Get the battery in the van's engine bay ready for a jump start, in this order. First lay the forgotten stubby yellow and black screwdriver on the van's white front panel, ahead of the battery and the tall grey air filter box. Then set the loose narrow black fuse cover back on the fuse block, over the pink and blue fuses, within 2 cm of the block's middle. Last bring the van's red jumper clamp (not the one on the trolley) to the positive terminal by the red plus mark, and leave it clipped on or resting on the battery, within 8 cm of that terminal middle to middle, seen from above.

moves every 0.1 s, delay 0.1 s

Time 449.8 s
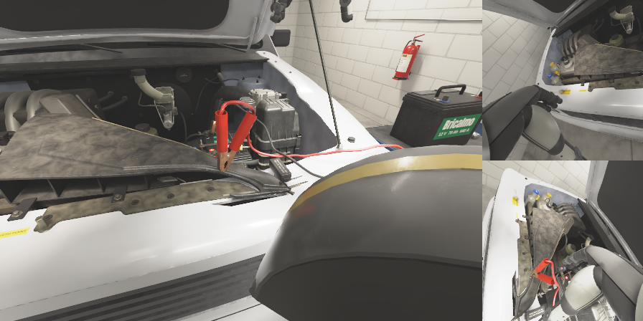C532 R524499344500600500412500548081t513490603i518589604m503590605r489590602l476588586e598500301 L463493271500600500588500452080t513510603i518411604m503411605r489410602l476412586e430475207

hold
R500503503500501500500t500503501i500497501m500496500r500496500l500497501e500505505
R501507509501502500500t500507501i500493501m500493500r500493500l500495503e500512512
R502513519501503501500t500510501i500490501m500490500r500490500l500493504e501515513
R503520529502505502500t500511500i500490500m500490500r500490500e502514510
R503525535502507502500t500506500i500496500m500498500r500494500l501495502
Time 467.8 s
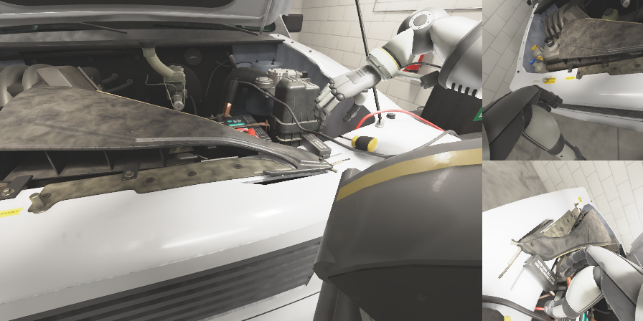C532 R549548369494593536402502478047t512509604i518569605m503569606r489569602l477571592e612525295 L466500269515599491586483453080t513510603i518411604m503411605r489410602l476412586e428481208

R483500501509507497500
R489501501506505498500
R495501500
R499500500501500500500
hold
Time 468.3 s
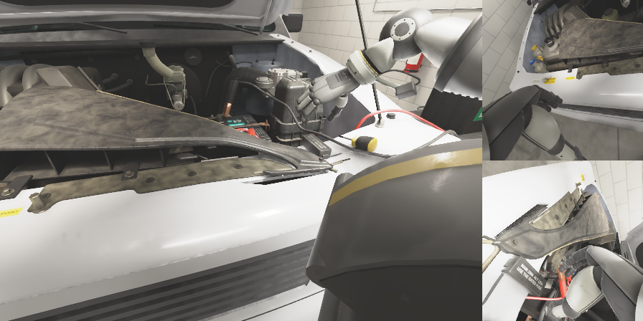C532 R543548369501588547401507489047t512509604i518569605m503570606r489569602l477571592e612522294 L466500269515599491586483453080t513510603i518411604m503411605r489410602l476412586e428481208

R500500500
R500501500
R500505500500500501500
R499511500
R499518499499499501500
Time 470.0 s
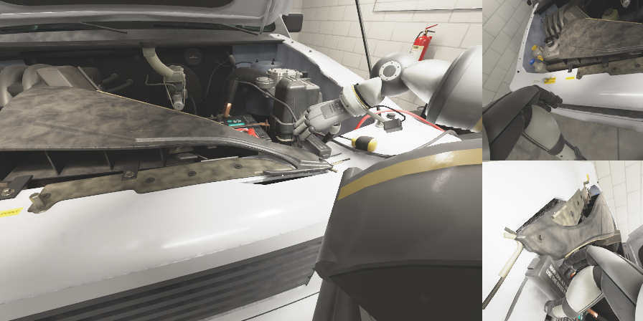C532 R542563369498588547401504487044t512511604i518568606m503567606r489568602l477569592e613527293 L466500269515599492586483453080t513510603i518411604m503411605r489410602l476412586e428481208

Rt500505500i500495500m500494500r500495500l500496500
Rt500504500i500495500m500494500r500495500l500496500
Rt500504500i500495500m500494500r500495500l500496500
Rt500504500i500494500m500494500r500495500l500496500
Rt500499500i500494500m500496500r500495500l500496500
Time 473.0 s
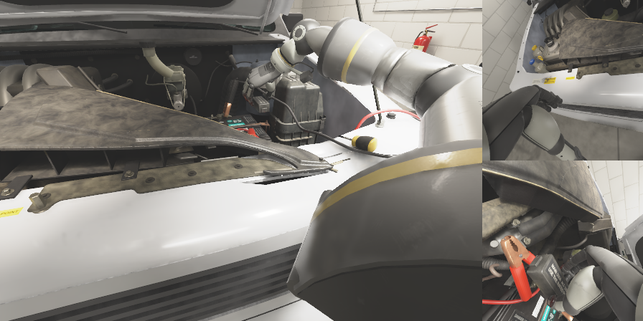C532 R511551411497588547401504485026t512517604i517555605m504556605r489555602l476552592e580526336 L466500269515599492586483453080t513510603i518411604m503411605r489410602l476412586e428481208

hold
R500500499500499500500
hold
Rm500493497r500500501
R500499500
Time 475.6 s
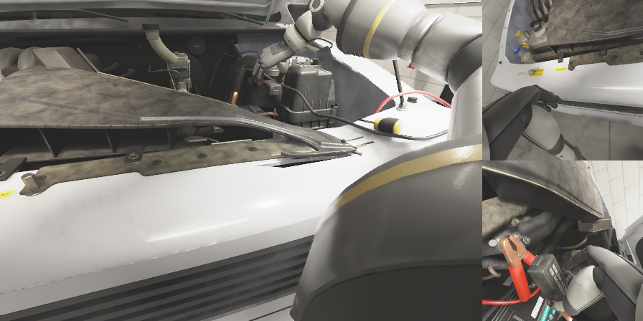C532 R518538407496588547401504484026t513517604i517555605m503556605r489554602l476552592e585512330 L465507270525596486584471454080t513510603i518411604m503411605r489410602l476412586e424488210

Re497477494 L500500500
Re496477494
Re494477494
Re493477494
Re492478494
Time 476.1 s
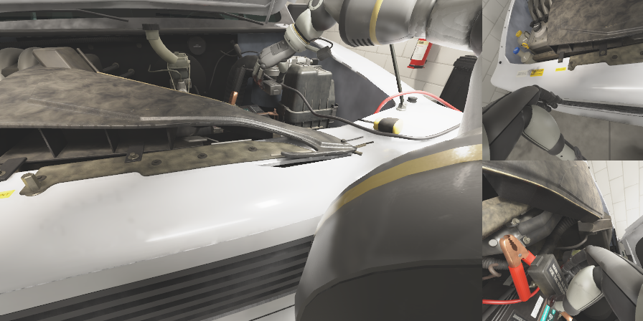C532 R518538407496588547401504484026t513517604i517555605m503556605r489554602l476552592e582499327 L465507270525596486584471454080t513510603i518411604m503411605r489410602l476412586e424488210

Re491480495
R500500500
Rm500492496r501499500
hold
hold
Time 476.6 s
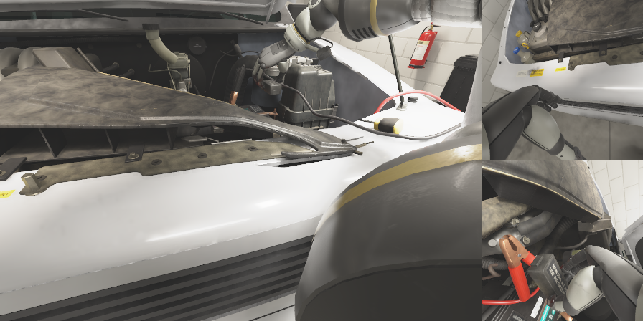C532 R518538407496588547401504484026t513517605i517555605m503556605r490554602l476552592e580494325 L465507270525596486584471454080t513510603i518411604m503411605r489410602l476412586e424488210

R499501500
R494504503
R487507507e495512511
R476512512e491523519
R468516516e482523523
R465518518501500499500
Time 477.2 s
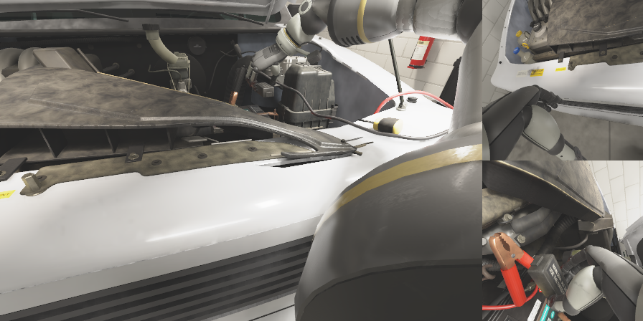C532 R509542411496588546401504484026t513517605i517555605m503556605r490554602l476552592e574502333 L465507270525596486584471454080t513510603i518411604m503411605r489410602l476412586e424488210

R464517517e473520522
R466516516
R470516516
R470515515
R468518515
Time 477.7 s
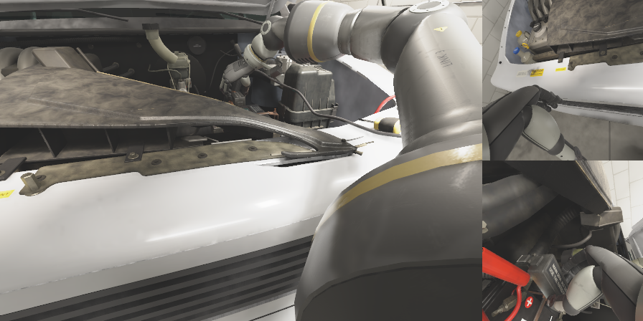C532 R491552420497588547401505485026t513517605i517555605m503556605r490554602l476552592e557508342 L465507270525596486584471454080t513510603i518411604m503411605r489410602l476412586e424488210

R467522515
R472525512
R481524507e479514507
R490518504e490514505
R496513502e496511504
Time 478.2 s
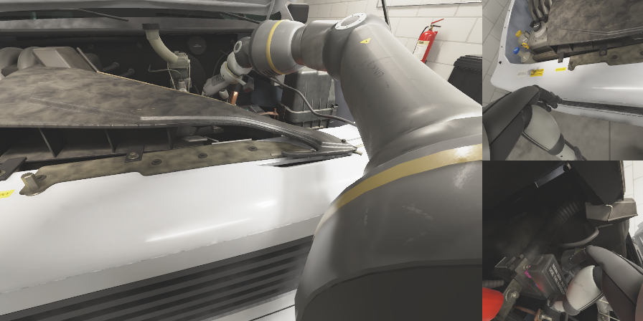C532 R477563426497588547401505484026t513517605i517555605m503556605r490554602l476552592e542513347 L465507270525596486584471454080t513510603i518411604m503411605r489410602l476412586e424488210

R498507500
R499502500t499518495i500491498r500499500
hold
hold
hold
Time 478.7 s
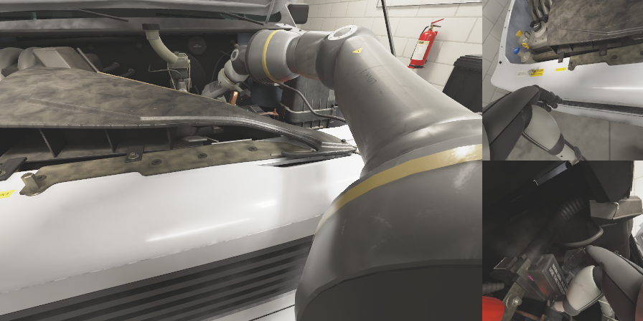C532 R476566426497588547401505484026t512517604i518555606m503556605r489554602l476552592e542515347 L465507270525596486584471454080t513510603i518411604m503411605r489410602l476412586e424488210

R500502500502498501500
R499503499504494501500
R499505500503495501500e504509501
R499505500
R500505500
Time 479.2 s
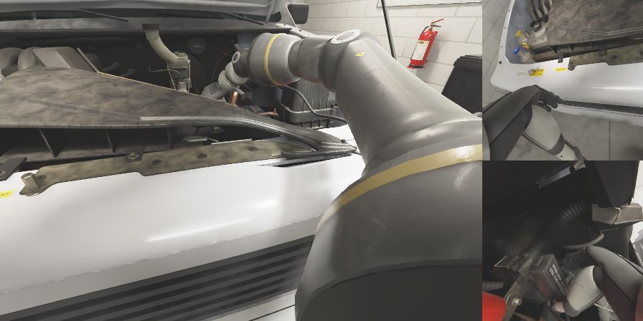C532 R476567426493586550402504479026t512517604i518555606m503556605r489554603l476552592e543517348 L465507270525596486584471454080t513510603i518411604m503411605r489410602l476412586e424488210

R500505500
R501505500
R501505500
R500505500
R500505500
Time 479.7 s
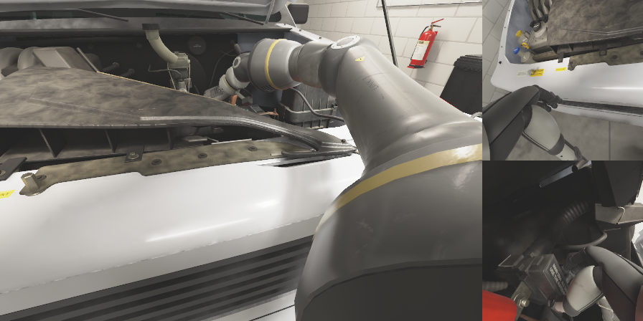C532 R476570426493586550402504479026t512517604i518555606m503556605r489554603l476552592e543518348 L465507270525596486584471454080t513510603i518411604m503411605r489410602l476412586e424488210

R500500500
hold
hold
hold
hold
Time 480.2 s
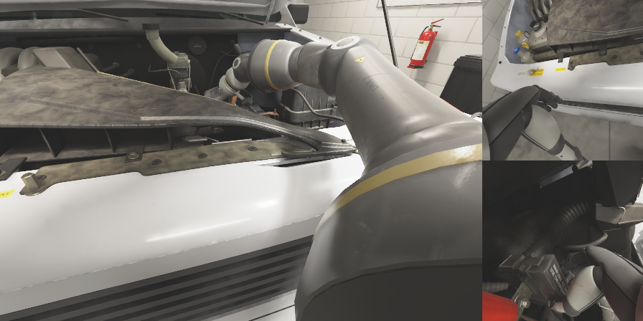C532 R476570426493586550402504479026t512517604i518555606m503556605r489554602l476552592e544518348 L465507270525596486584471454080t513510603i518411604m503411605r489410602l476412586e424488210

Rt501518496m501492497r500498499
hold
Re498495500
Re496491500
Re494490499 Le500500500
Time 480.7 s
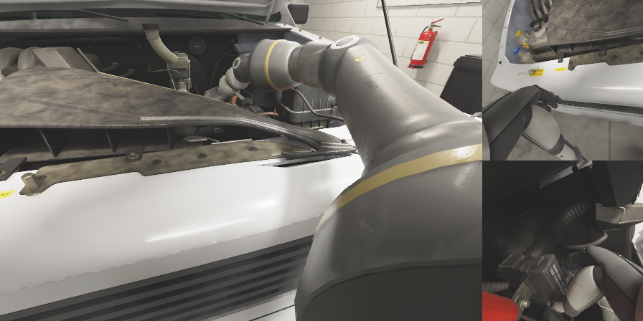C532 R476570426493586550402504479026t513517604i518555606m504556605r489554602l476552592e543517347 L465507270525596486584471454080t513510603i518411604m503411605r489410602l476412586e424488210

Re494492499
Re493491498
hold
Re497495498
hold
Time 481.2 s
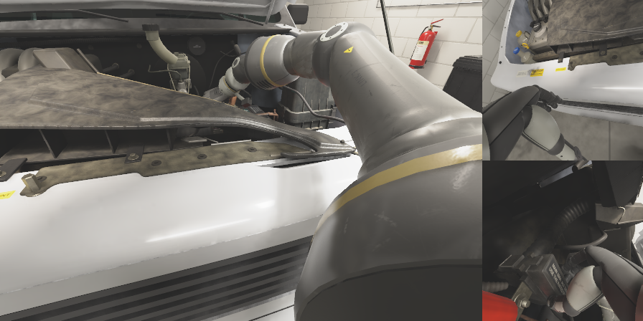C532 R476571426493586550402504479026t513517604i518555606m504556605r489554602l476552592e539513347 L464507270525596486584471454080t513510603i518411604m503411605r489410602l476412586e424488211

R500500500
hold
hold
Rt500512498i500494499m500495499r500499500
Rt500503500i500499500m500499500r500499500
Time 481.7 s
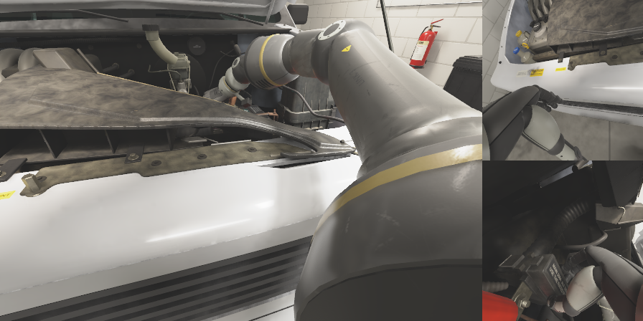C532 R476570426493586550402504479026t513517604i518555606m504556605r489554602l476552592e539513347 L464507270525596486584471454080t513510603i518411604m503411605r489410602l476412586e424488210

Rt500499500i500501500m500500499r500501500
Rm500501500l500501500
Ri500501500m500501500r500502500l500502500
Rt500499500i500501500m500501500r500502500l500502500
Rt500496500i500504500m500503500r500504500l500504500
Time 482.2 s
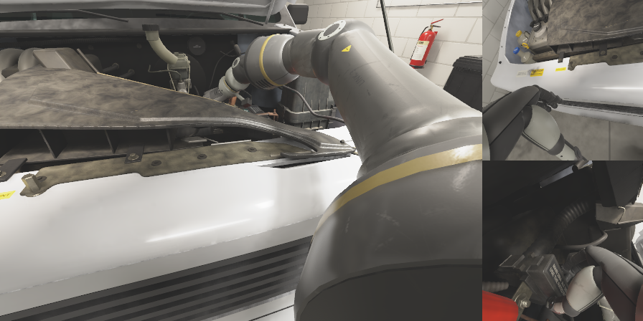C532 R476571426493586550402504479030t513515604i518557606m503558605r489555602l476553592e539513347 L464507270525596486584471454080t513510603i518411604m503411605r489410602l476412586e424488210

Rt500494500i500509500m500508500r500510500l500509500
Rt500492500i500512499m500511500r500511500l499513500
Rt500491500i500512499m500512500r500512500l499518500
Rt500491500i500511500m500511500r500513500l501514499
Rt500490500i500511500m500511500r500513500l502510498
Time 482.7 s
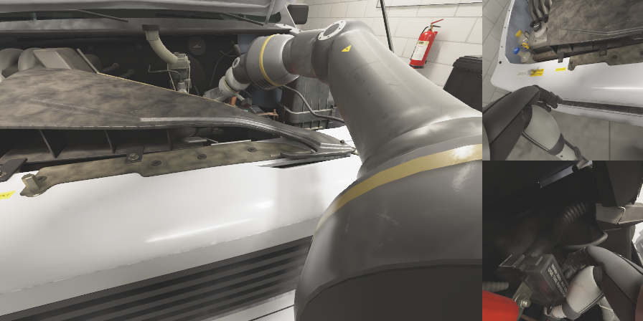C532 R476571426493586550402504479054t513505605i518571605m503571605r489570602l475573592e539513347 L464507270525596486584471454080t513510603i518411604m503411605r489410602l476412586e424488210

Rt500490500i500511500m500511500r500512500l501508496
Rt500490499i500510499m500511500r500511500l500509496
Rt500493499i500509499m500510500r501507500l500507497
Rm500506500r501506500l500506497
Rl499506497
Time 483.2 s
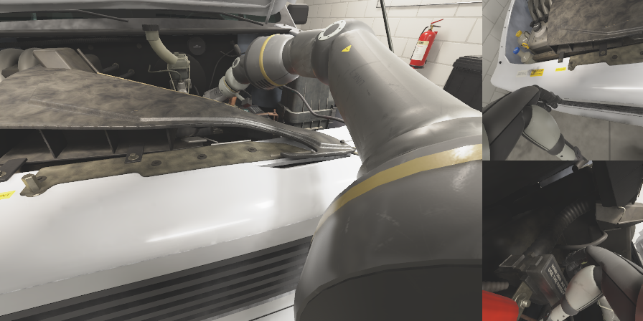C532 R476571426493586550402504479081t513490604i518588604m503588605r490587602l477583588e539513347 L464507270525596486584471454080t513510603i518411604m503411605r489410602l476412586e424488210

Rr500502500
hold
hold
hold
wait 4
Re503503500
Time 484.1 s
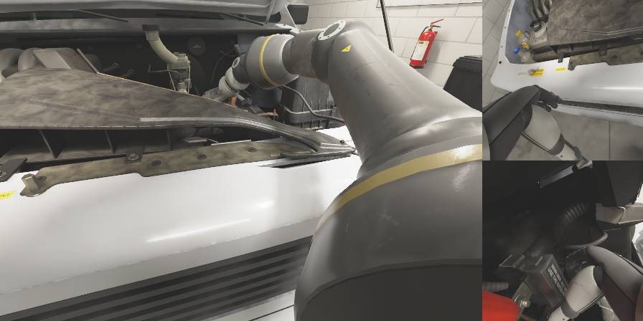C532 R476571426493586550402504479081t513489603i518589604m503589605r490590602l476588586e539513347 L464507270525596486584471454080t513510603i518411604m503411605r489410602l476412586e424488210

R500497500
R500489499e505501501
R502479497e510496498
R508472492498499499500e515492496
R515470485494499498500e521494496
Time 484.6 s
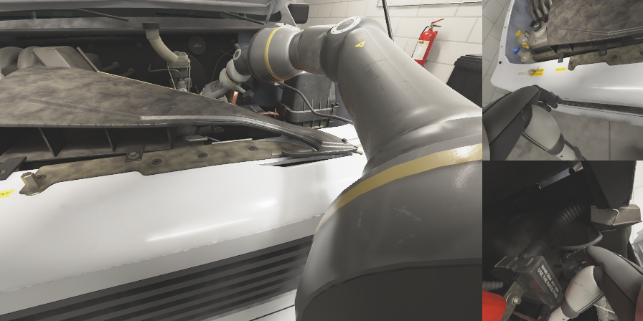C532 R478562424493587549402504478081t513489603i518589604m503589605r490590602l476588586e545511346 L465506270525596486584471454080t513510603i518411604m503411605r489410602l476412586e424488210

R525476478490500497500e530497493
R534483473487500496500
R539488469486499495500
R539490468485499495500
R535492471486499495500e527510492
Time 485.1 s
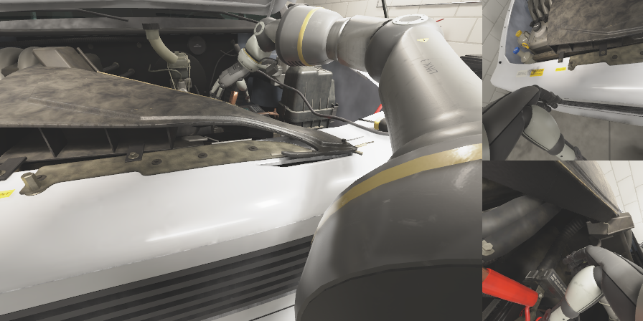C532 R496552409499596528403506476081t513489603i518589604m503589605r490590602l476588586e563513342 L465506270525596486584471454080t513510603i518411604m503411605r489410602l476412586e424488211

R531494474487499496500e522510493
R525495479490500497500e517513496
R518496485493500497500
R510498491496499498500
hold
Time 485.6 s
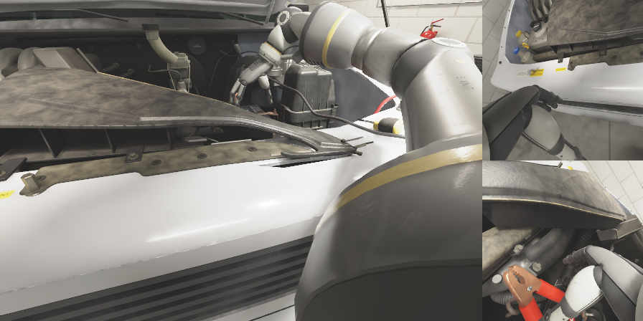C532 R508550399505599513404508474081t513489603i518589604m503589605r490590602l476588586e571518340 L465507270525596486584471454080t513510603i518411604m503411605r489410602l476412586e424488210

R500501499499500500500
hold
hold
hold
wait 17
Re500495499
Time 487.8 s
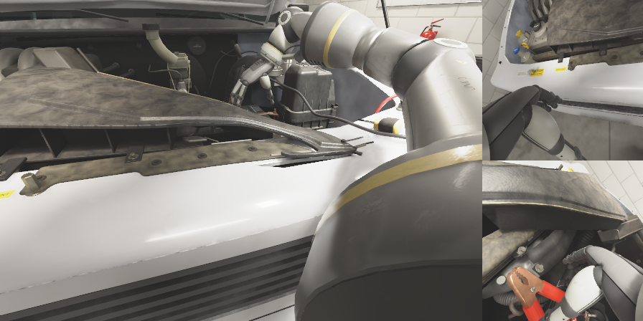C532 R508550399505599512404508474081t513489603i518589604m503589605r490590602l476588586e571518340 L465507270525596486584471454080t513510603i518411604m503411605r489410602l476412586e424488210

Re499483497
Re498474495
Re496472494
Re494473494
Re491474495
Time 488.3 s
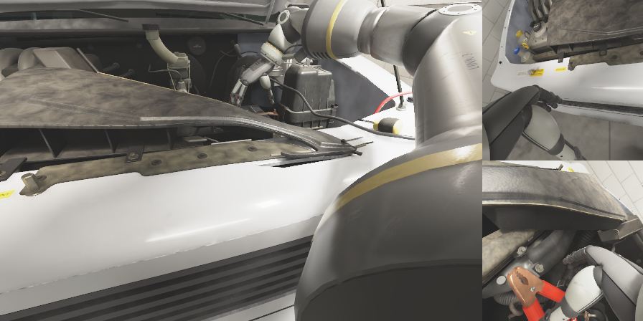C532 R508550399505599512404508474081t513489603i518589604m503589605r490590602l476588586e569506337 L465507270525596486584471454080t513510603i518411604m503411605r489410602l476412586e424488210

Re490475494
R501499500
hold
hold
hold
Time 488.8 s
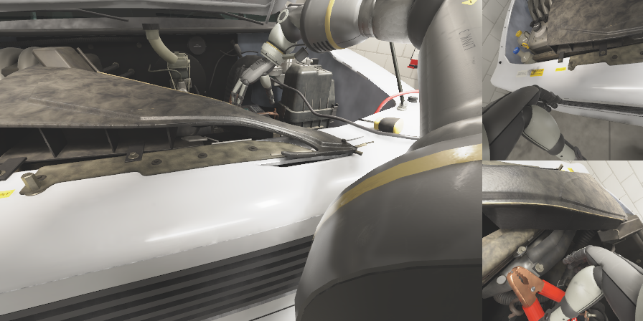C532 R508550399505599512404508474081t513489603i518589604m503589605r490590602l476588586e567499336 L465506270525596486584471454080t513510603i518411604m503411605r489410602l476412586e424488210

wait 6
R500501501
R500505502
R500511503
R500518505500501500500e502516506
R500524506e504524508
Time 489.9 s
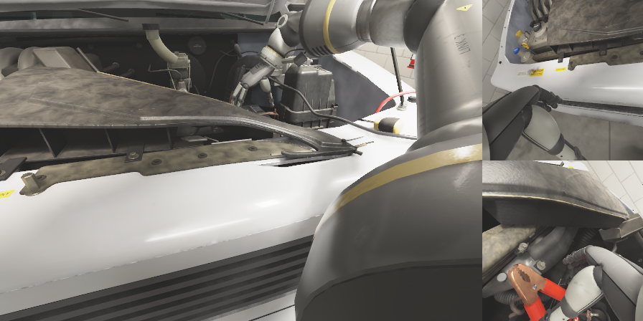C532 R508554400505599512404508474081t513489603i518589604m503589605r490590602l476588586e567503337 L465506270525596486584471454080t513510603i518411604m503411605r489410602l476412586e424488211

R500524506e503524508
R500521504e503522506
R501518502e503520505
R501516502
R500512502
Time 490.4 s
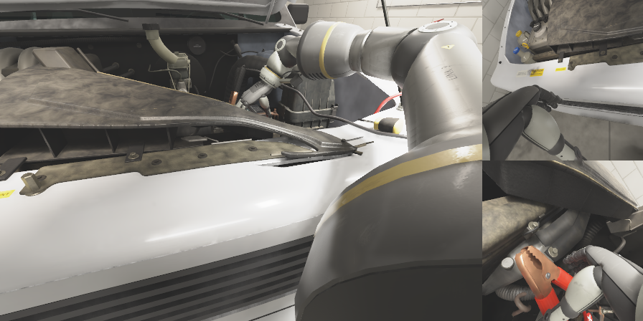C532 R508566402505599512404508475081t513489603i518589604m503589605r490590602l476588586e569515340 L465507270525596486584471454080t513510603i518411604m503411605r489410602l476412586e424488210

R500507501
hold
R500501500
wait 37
Rt500508501i500493501m500497500r500497500l500498501
Rt500510501i500491501m500495500r500495500l500496502
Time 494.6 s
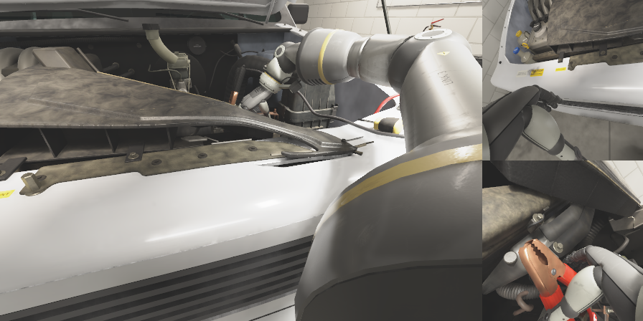C532 R508568402505599512404508475081t513490603i518589604m503589605r490590602l476588586e569516340 L465507270525596486584471454080t513510603i518411604m503411605r489410602l476412586e424488210

Ri500493501
Rt500502500i500494500m500495500r500496500
Ri500495500m500495500r500496500
Ri500495500m500495500r500496500
Ri500495500m500495500r500496500l501497502
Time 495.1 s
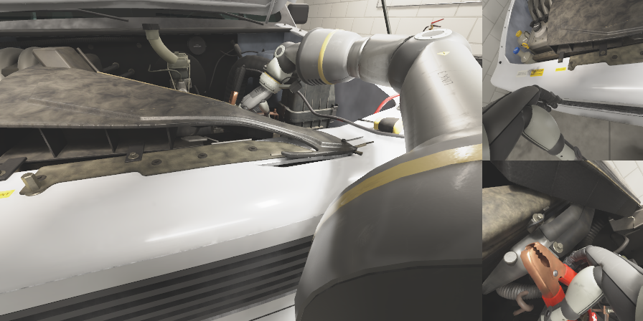C532 R508568402505599512404508475068t513498604i518577605m503581605r490582602l476584588e569516340 L465507270525596486584471454080t513510603i518411604m503411605r489410602l476412586e424488210

Ri500495500m500495500r500496500l501495503
Ri500495500m500495500r500501500l501500500
Ri500495500m500495500l500499500
Ri500495500m500495500l500498501
Ri500495500m500495500l500499500
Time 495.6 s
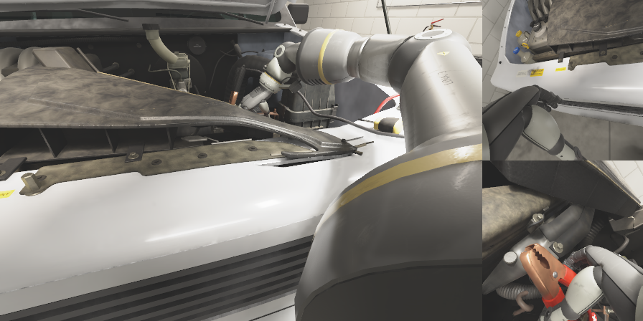C532 R508568402505599512404508475061t513498604i518569605m503574605r490582602l477581589e569516340 L465507270525596486584471454080t513510603i518411604m503411605r489410602l476412586e424488210

Ri500495500m500500499l500498501
Ri500495500m500501500l500497501
Ri500495500l500495501
Ri500495500l500495501
Rt500511501i500497499m500498500l499498500
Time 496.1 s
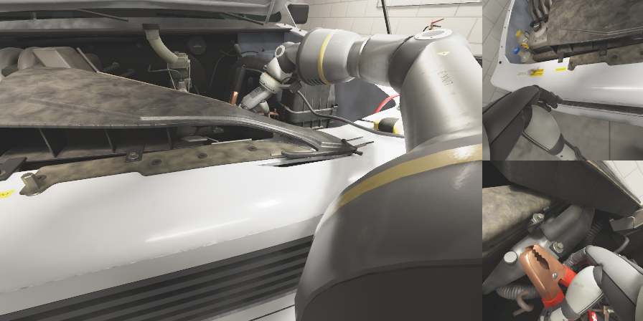C532 R508568402505599512404508475058t513497604i518562605m504573605r490582602l478574592e569516340 L465507270525596486584471454080t513510603i518411604m503411605r489410602l476412586e424488210

Rt501520501i500495499m500495500r500499500l499503499
Rt501527500i499491498m500494499r500498500l499503499
Ri499489498l500501500
R500498500i499487497m500494499r500498500l500499501
R500495500t499522499r500497500l501498501
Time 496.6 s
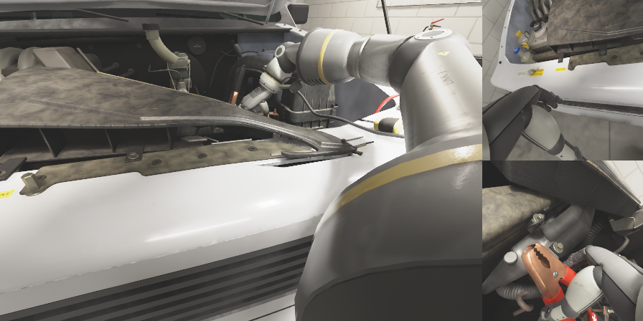C532 R508568402505599512404508474052t514502605i518562605m504571605r490581602l477576591e569516340 L465507270525596486584471454080t513510603i518411604m503411605r489410602l476412586e424488210

R500490500
R500484500i500489498r500497500
R500483500
R500488500t500519498i500492499m500494499r500496500l503496501
R500492500
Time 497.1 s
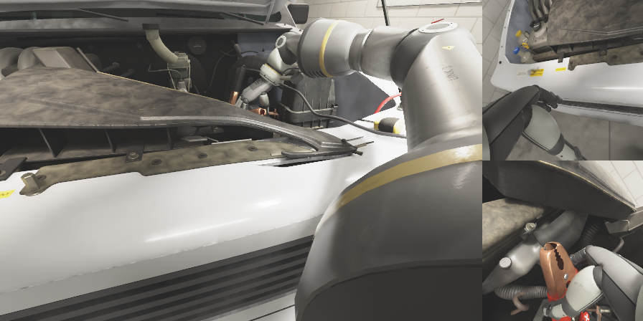C532 R508561402505599512404508475043t513506605i518556604m504568605r490579602l476575592e568513340 L465507270525596486584471454080t513510603i518411604m503411605r489410602l476412586e424488210

hold
Rt498520497r500496500l503498500
hold
R500500500
R500499501500501500500
